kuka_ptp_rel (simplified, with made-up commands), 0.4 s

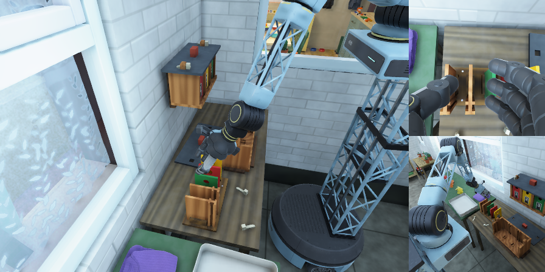R joints -37 66 2 88 102 -26 29, 756 411 299, 49 -12 -86, -17 -98 4, 40, tips 0 -39 176, 30 25 178, 0 25 178, -30 25 178. Torso joints 931. Base. Camera 675 1053 923, 9 -79 -61, -99 -12 0

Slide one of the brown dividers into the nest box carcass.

PTP_REL {A1 1.94, A2 7.62, A3 2.19, A4 -7.55, A5 3.77, A6 -0.20, A7 -6.03}
GRIP(24.6)
SET_thumb({thumb_x 0.0, thumb_y 7.9, thumb_z -2.4})
SET_index({index_x 0.0, index_y -5.4, index_z -1.0})
SET_middle({middle_x 0.0, middle_y -5.4, middle_z -1.0})
SET_ring({ring_x 0.0, ring_y -5.4, ring_z -1.0})
